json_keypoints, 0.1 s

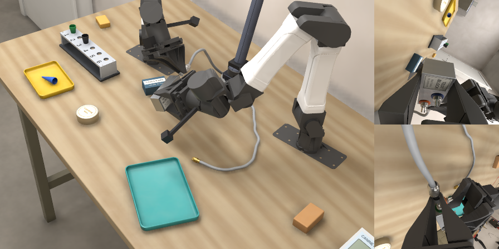R 184 -55 138, 13 54 -83, -12 84 53, 11. L 294 -26 110, -10 -95 -29, 21 -30 93, 45. Camera 1099 814 1013, -56 -52 -65, -68 73 1
{"right": {"points": [167.8, -119.9, 237.8, 185.4, -68.0, 129.9, 181.8, -41.6, 146.6]}, "left": {"points": [305.0, 88.5, 144.4, 300.3, -35.6, 139.9, 286.8, -16.0, 79.6]}}

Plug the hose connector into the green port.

{"right": {"points": [168.6, -120.2, 237.8, 185.6, -64.1, 132.6, 183.1, -46.1, 144.0]}, "left": {"points": [305.0, 88.5, 144.3, 299.2, -34.1, 135.2, 287.9, -17.6, 84.4]}}
